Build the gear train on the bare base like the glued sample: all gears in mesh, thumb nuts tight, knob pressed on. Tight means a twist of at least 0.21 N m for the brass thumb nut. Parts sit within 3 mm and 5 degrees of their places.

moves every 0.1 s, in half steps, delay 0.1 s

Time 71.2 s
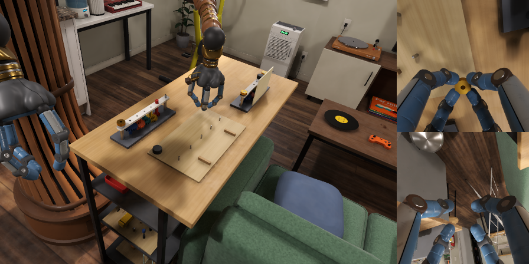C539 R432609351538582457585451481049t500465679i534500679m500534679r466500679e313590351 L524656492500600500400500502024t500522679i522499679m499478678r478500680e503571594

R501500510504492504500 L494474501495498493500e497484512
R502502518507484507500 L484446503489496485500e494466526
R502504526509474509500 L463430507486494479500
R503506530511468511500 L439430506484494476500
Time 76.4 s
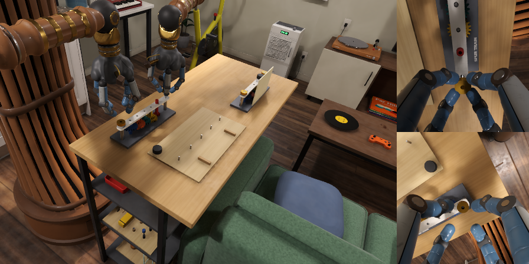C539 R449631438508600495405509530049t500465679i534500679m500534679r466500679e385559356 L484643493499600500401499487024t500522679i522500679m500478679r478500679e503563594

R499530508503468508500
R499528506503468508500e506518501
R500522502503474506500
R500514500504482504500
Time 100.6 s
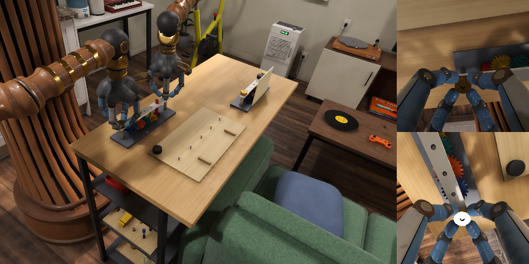C539 R450648440500600500495500400027t500476680i523501680m499523679r476499679e386590359 L484648492500600500517500402027t500524679i524501679m501477679r476499680e504556592

R498498500500404500500t500495500i506499499m500506500r494500500e502476496 L498498500500406498500t500505500i505500500m500494500r494501499e500504498
R498500500500406500500t500496499m501505500r496501500 L498498500500406498500m499495500
R498498500500408500500e502476496 L498498500500406500500r496500500e500506498
R498498502500406500500i502500500 L498498500500406500500r499500500
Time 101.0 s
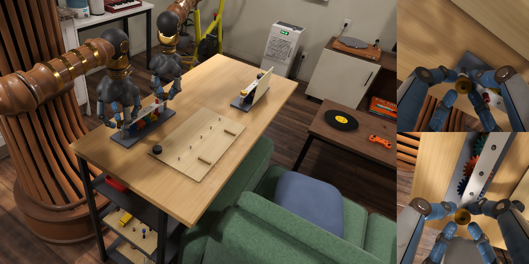C539 R450647440500600500563500422037t500471679i528500679m499528679r472499679e386585358 L484648492500600500578500438037t500529679i528500679m501472679r472500679e504556592

R498498502500406500500 L498498500500406500500
R498500502502406500500e500482498 L496500500500406500500e501506494
R498498500500406500500 L498500502500406500500
R498498498500406500500 L498498500500406498500
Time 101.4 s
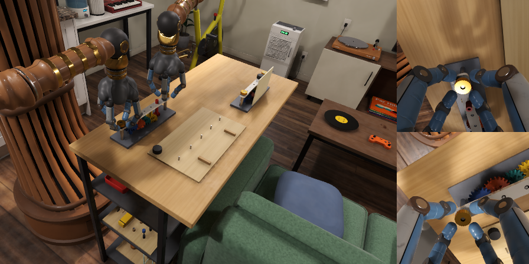C539 R450648440500600500599500484039t500471679i530500679m500529679r471500679e386581357 L484648492500600500600500506039t500530679i529500679m500471679r470500679e504558593

R498498502500406500500e502484498 L498498500500406500500e502508498
R498498500500408500500 L496498500500406500500
R498498500500406500500 L498500502500406500500e501506494
R498500500500406500500 L498500502500406500500
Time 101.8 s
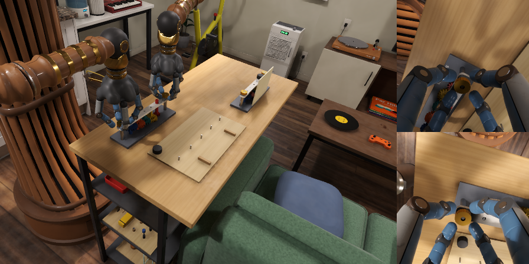C539 R450647440500600500585500553039t500471679i530500679m500529679r471500679e387577357 L484647492500600500570500571039t500530679i529500679m500471679r470500679e504559593

R498500502500406500500e504486500 L498498500500406500500
R498498502500406500500 L496498500500406500500
R498498500500406500500e504482500 L498498500500408500500e502506500
R498498500500408500500 L498498502500408500500
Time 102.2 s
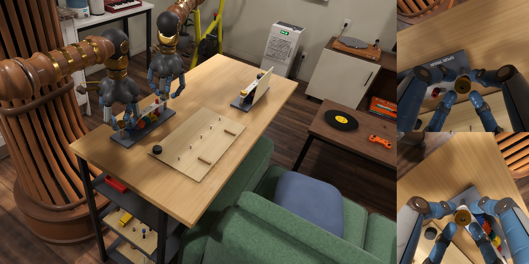C539 R450648440500600500528500596039t500471679i530500679m500529679r471500679e387573357 L484648492500600500505500600039t500530679i529500679m500471679r470500679e504561593

R498498500500408500500 L498498502500406500500
R496498500500406500500e502488500 L498500500500406500500e502510500
R498498502500406500500 L498500500500406500500
R498498502500406500500e504486500 L498498500500406498500e502510498
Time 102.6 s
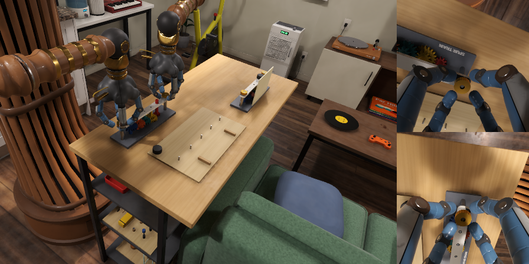C539 R450647440500600500457500590039t500471679i530500679m500529679r471500679e387570357 L484648492500600500438500578039t500530679i529500679m500471679r470500679e504563593

R498500500500406500500 L498498500500406498500
R498498500500406498500 L498498502500406500500e500508500
R498498500500406498500 L498498502498406500500
R496498500500406500500e502486500 L498498500500406498500
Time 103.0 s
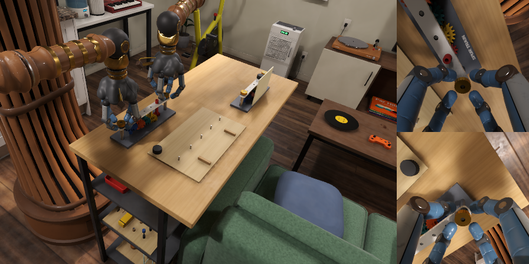C539 R450647440500600500408500539039t500471679i530500679m500529679r471500679e388567357 L484648492500600500401500517039t500530679i529500679m500471679r470500679e504564593

R498498502500406500500 L498500500500406500500e501510494
R500498502500406500500 L498500500498408500500
R498500500500408500500 L498498502500408500500
R496500500500410500500e500496500 L498498502500408500500e500512500
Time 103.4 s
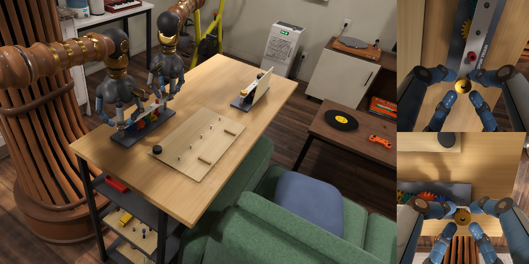C539 R450647440500600500405500468039t500471679i530500679m500529679r471500679e388564357 L484648492500600500415500448039t500530679i529500679m500471679r470500679e503567594

R498498500500438500500 L498498500500438498500
L496498500500478498500
L496500500500496500500
R498500500500500500500
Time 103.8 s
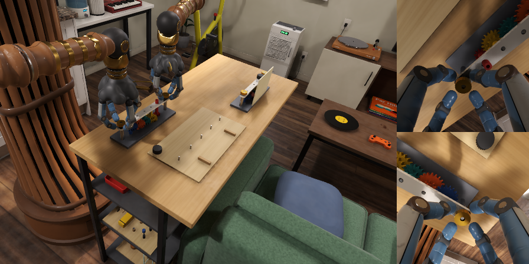C539 R450647440500600500429500429039t500471679i530500679m500529679r471500679e388563357 L484648492500600500447500415039t500530679i529500679m500471679r470500679e503568594

hold
hold
Rt500501500i498500500m500499500r502500500 Lt500497500i498500500m500501500r502500500
Rt500505500i495500500m500495500r506500500 Lt500494500i494500500m500505500r505500500
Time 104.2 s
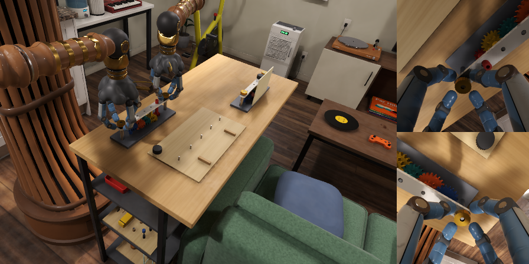C539 R450648440500600500429500429039t500471679i530500679m500529679r471500679e388563357 L484648492500600500447500415039t500530679i529500679m500471679r470500679e503568594

Ri495500500 Lt500494500r505500500
Rt500505500i494500499m500495500r506500499 Lt500494499i494500499m500505500r505500500
Rt500505500i494500499m500495500r506500499 Lt500494499i494500499m500505500r505500500
Rt500505500i495500500m500495500r501500499 Lt500499500i499500500m500505500r505500500
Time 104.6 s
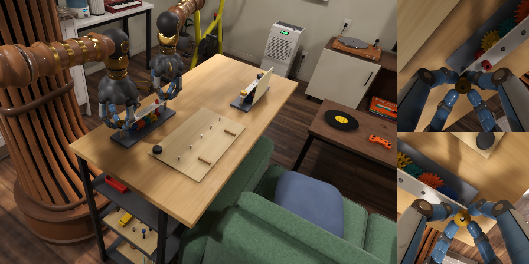C539 R450648440500600500429500429028t500476679i524500679m500524679r476500679e388563357 L484648492500600500447500415027t500523679i523500679m500476679r476500679e503568594

R498498500500502500500t500499500i501500500m500495500 L498498502500504500500m500502500r501500500
R498498500500532500500t500503498i497500498m500496498r506500497 L498498502500534500500t500495497i494500497m500505497r505500497
R498500500500572500500t500506496i492500495m500492495r511500495e498510498 L498500500500570500500t500491496i489500495m500508495r509500495
R498500502500590498500t500508496i491500495m499492494r512499495 L498500500500590500500i489500494m500508495e502486498
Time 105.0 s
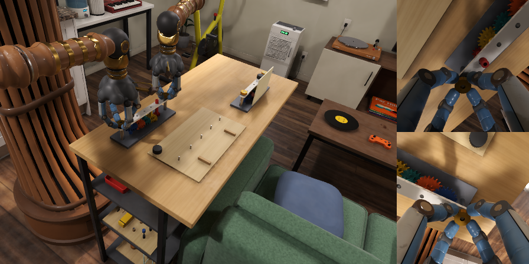C539 R450647440500600500418500443026t500476679i523500679m501522680r477500679e388564357 L483648492500600500432500426025t500523679i523500679m500478679r478500679e503568594

R498498500500594498500i490500496m499490495e500512502 L498498502500594500500t500492496i489501494m501510495r510500495
R498498500500594500500t500508496i489500495m499489494r513499494 L498498502500594500500t500491495i487501493m501511494r511500494
R498498500500594500500e500508500 L500498502500594500500
R498498500500594500500 L500498502500594500500i487501494
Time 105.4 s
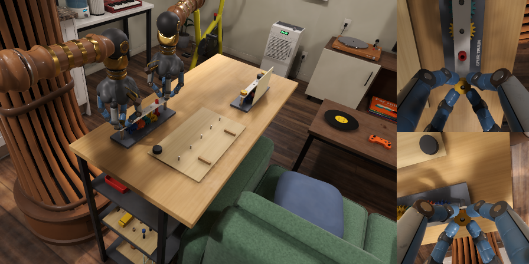C539 R449648440500600500401500512024t500478678i521500678m500522678r478500679e388566357 L483648492500600500401500489024t500522679i522500679m500478678r478500678e504565594

R498498500500594500500 L498498502500594500500e501492494
R498498500500594500500 L498496502500594500500m500511495
R498498500498594500500e504512502 L498496500500594500500
R498498500498594500500 L498498500500594500500
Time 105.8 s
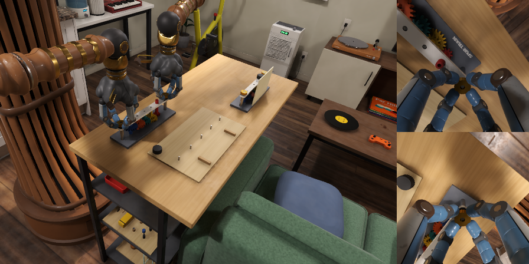C539 R449648440500600500434500575024t500478678i521500678m500522678r478501679e387569356 L483648492500600500419500558024t500522679i522500679m500478678r478500678e504564594

R498498500500594500500e502510502 L498498502500594498500e501488490
R498498500500592500500 L498496502500594498500
R498498500500592500500 L498498500502594500500e503488494
R498498500500594500500 L498498500502594500500
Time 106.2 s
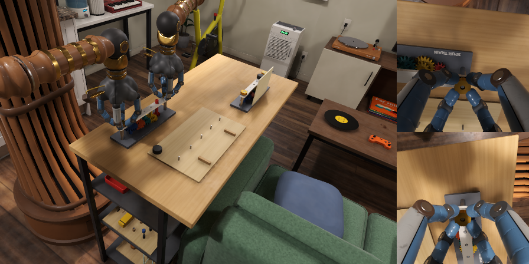C539 R449648440500600500499500600024t500478678i521500678m500522678r478501679e387572357 L483648492500600500478500597024t500521679i522500679m500478679r478500678e504562594

R498498500500594500500m498488494r513498494e502510502 L498496502500594500500
R498498500500594500500 L498498502500594500500
R498498500500594500500 L498498502500594500500e501490494
R498498498500594500500 L498498500500594500500
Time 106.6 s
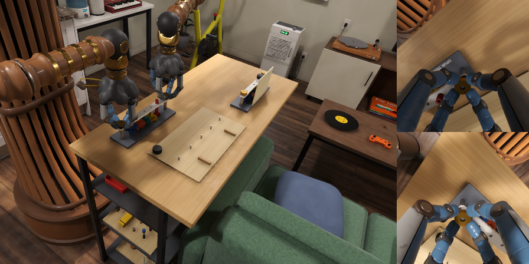C539 R449648440500600500566500575024t500478678i522500678m500522678r478500679e387575357 L484648492500600500548500588024t500521679i522500679m500478679r478500678e504561593

R498498500500594500500 L498498500500594498500
R498498500500594500500e500516502 L498498502500594498500e501492494
R498498500500594500500 L498498502500594500500t500492496i487502493m501512494
R498498500500594500500 L498498502500594500500
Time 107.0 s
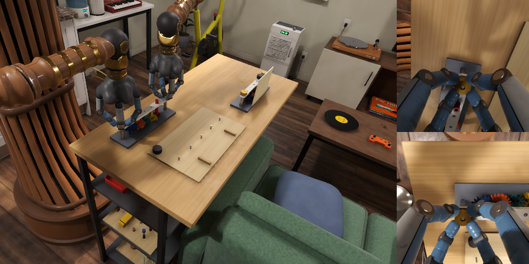C539 R450648440500600500599500513024t500478678i522500678m500522678r478500679e387579357 L484648492500600500594500534024t500521679i522500679m499478679r478500679e504558593

R498498500500592500500e500516502 L498498502500594500500e502492496
R496498500500592500500 L498498502500594498500
R496498500500594500500 L498498500500594498500
R496498500500594500500e500520504 L498496500500594500500e501496494
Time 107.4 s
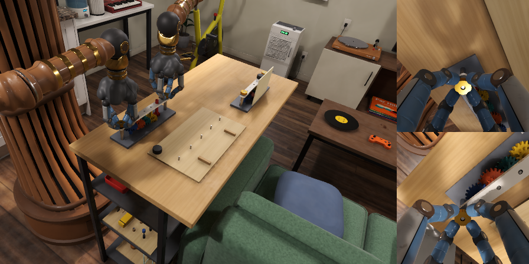C539 R450648440500600500583500444024t500478678i522500678m500522678r478500679e386583357 L484648492500600500593500463024t500522679i521500679m499478678r478500679e504557592

R498498500500594500500 L498498502500592500500
R496498500500594500500 L498498502500594500500e500494496
R496498500500594500500 L498496502500594500500
R498498502498592500500e502520504 L498498502500594500500
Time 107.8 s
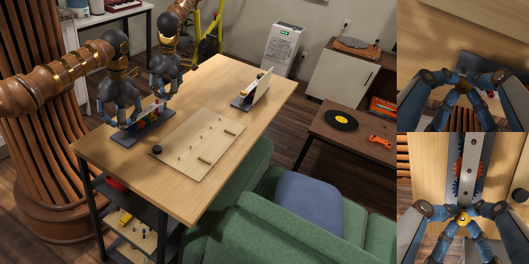C539 R450648440500600500525500403024t500477679i522500678m500521678r478500679e385588358 L484648492500600500545500410024t500522679i521500679m499478678r478500679e504556592

R498498502498592500500 L498498502500594500500
R498498502500568500500 L498498502500568500500e501494494
R498498502500530500500 L498498502500530500500
hold
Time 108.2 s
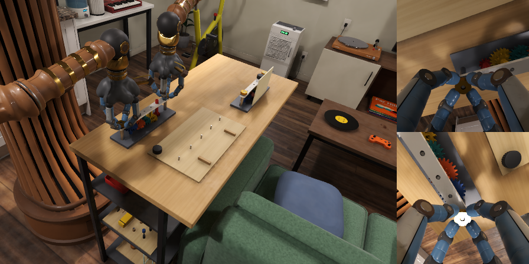C539 R450648440500600500468500405024t500477679i522500678m500521678r478500679e385593359 L484648492500600500489500401024t500522679i521501679m499478678r478500678e504555592

Rt500507497i490500495m498491496r511499495
Rt500505498i492500496m498494497r508499496 Li489502494m502510495r511499495
Rt500503499i496500498m499497498r504499498 Lt500496499i494501498m501505498r505500498
R498498500500502498500t500500499i500499500m500499500r501500500 Lt500501500i500499500m499500500r500501500
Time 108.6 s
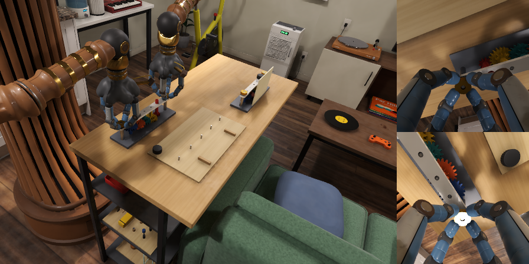C539 R450648440500600500468500405025t500477679i522500678m500522679r478500679e386593359 L484648492500600500488500401024t500522679i522501679m500478678r478500678e504554592

R498498500500480500500t500499500i501500500m500501500r499500500 L498498502500478498500i501500500m500499500r499500500
R498500502500442500500t500498500i502500500m500501500r499500500e504480496 L498498500500440498500t500501499i501500499m500498499r498500499
R498500502500416500500i502500499m500502499r498500499 L498498500500416500500t500501499i502500499m500497499r498500499
R498498500500410500500t500497499i503500499m500503499r497500499 L498498500500410500500t500503500i503499500m500496500r496500500e502508500
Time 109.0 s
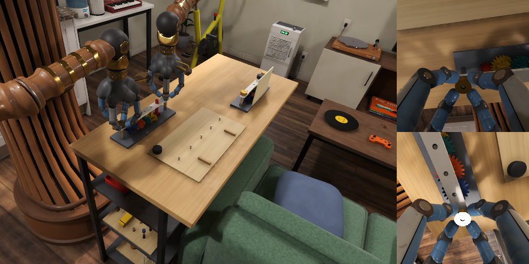C539 R450648440500600500496500400029t500475679i524500679m499524679r476499680e386591359 L484648492500600500518500402028t500524679i524501679m500476678r476500678e504555592

R498498500500410500500t500496500i505500500m501506500r494501500 L498498500500408500500t500506500i506499500m500494501r495500501
R498498500500412500500m500505501r495501500e500478496 L498498500500408500500t500504500i505499500m500496501e498504498
R498498500500412500500m500503501 L498498500500410500500i503500500r498500500
R498498502500410500500r499500500 L498498500500410498500
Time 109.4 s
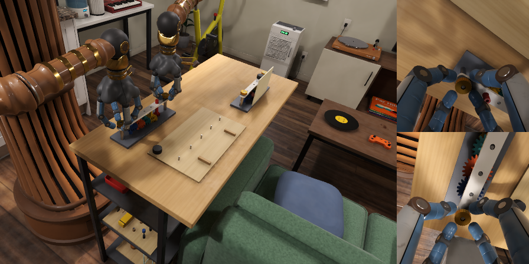C539 R450648440500600499561500420037t500471679i529500678m500528679r471500679e386586358 L484648492500600500577500437038t500530679i529500679m500471679r471500679e504556592

R498500502502410500500e500480496 L498498502500408498500e500506498
R498498500502412500500 L498498502500408500500
R498498500500412500500 L498498500500410500500e502506500
R498498500500412500500 L498498500500410500500
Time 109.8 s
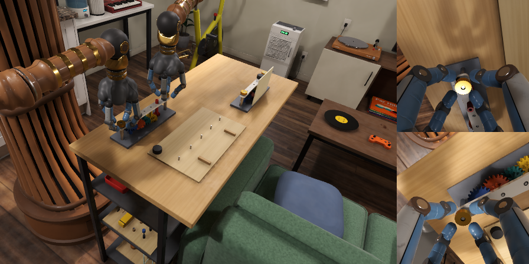C539 R450648440500600500597500477038t500471679i529500679m500529679r470500679e386581357 L484648492500600500600500502038t500529679i529500679m500471679r471500679e504557593

R498498500500412500500 L498500500500410500500e501506494
R498500502500410500500e504484498 L496500500500410500500
R498498502500410500500 L496496500500410500500
R498496500500412500500 L498496502500408500500
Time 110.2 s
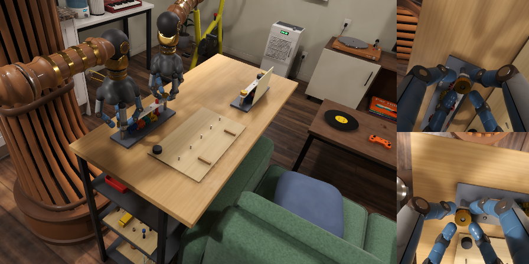C539 R450648440500600500589500545038t500471679i529500679m500529679r470500679e387578357 L484648492500600500575500566038t500529679i529500679m500471679r471500679e504558593

R496500500500412500500e502486500 L498500502500408500500e500512498
R498500500500410500500 L498500500500410500500
R498498500500410500500 L498500500500410500500
R498498500500412500500e502486500 L498498500500408500500e500508500
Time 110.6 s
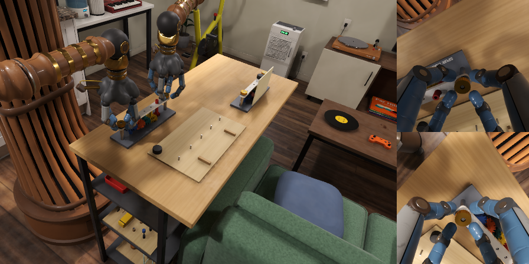C539 R449648440500600500540500591038t500471679i529500679m500529679r470500679e387574357 L484648492500600500515500599038t500529679i529500679m500471679r471500679e504560593

R498498502500412500500 L498498500500408498500
R498498502500412500500e502486500 L498498502500410498500e499506494
R498500500500412500500 L498498502500410500500
R498498500500410500500e502486500 L498498500500410500500e500510500
